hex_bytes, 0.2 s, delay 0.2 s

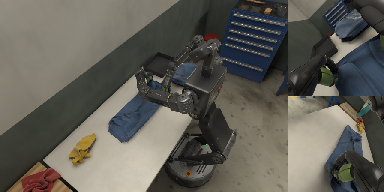R 139 1230 1210, 5 100 6, -62 8 -78, 0, tips 16 42 123, 22 57 125, 4 57 125, -12 52 122, -28 54 110. L -14 1230 1336, 4 100 5, -60 7 -80, 0, tips 16 -42 123, 21 -57 125, 4 -57 125, -12 -52 122, -28 -54 109. Base. Camera 1294, -4 73 69, 100 6 0

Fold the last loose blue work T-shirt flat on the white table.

80E8AF7228288087FFFFF8037EF8048008008008008008008008008008008008007F58A87218437FC808FFE80080E80D8067F4802800800800800800800800800800800800800
